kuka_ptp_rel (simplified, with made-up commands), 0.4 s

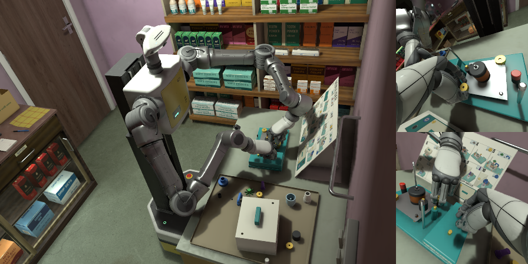R joints 30 32 -49 129 18 -79 63, 545 -36 62, 4 30 -95, 96 24 11, 5, tips 17 40 134, 26 61 136, 7 61 135, -11 43 71. L joints 73 40 -74 89 119 -77 -83, 574 72 50, 0 0 -100, 76 65 0, 21, tips 15 -32 134, 26 -69 135, 6 -69 135, -10 -44 63. Torso joints 667. Base. Camera 832 -1061 1168, -39 65 -65, 91 37 -18

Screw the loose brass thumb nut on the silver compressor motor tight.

R: PTP_REL {A1 0.02, A2 0.01, A3 0.04, A4 -0.08, A5 0.08, A6 0.06, A7 -0.03}
R: GRIP(13.8)
R: SET_thumb({thumb_x -0.1, thumb_y 0.1, thumb_z 0.9})
L: PTP_REL {A1 0.15, A2 10.95, A3 -8.62, A4 18.17, A5 -18.42, A6 31.28, A7 47.90}
L: GRIP(25.8)
L: SET_thumb({thumb_x -0.5, thumb_y 3.8, thumb_z -0.3})
L: SET_index({index_x 0.0, index_y -1.1, index_z 0.1})
L: SET_middle({middle_x 0.0, middle_y -1.2, middle_z 0.0})
L: SET_ring({ring_x 0.0, ring_y -0.1, ring_z 1.7})
SET_base({forward 0.0, left -0.1, turn_left -0.06})
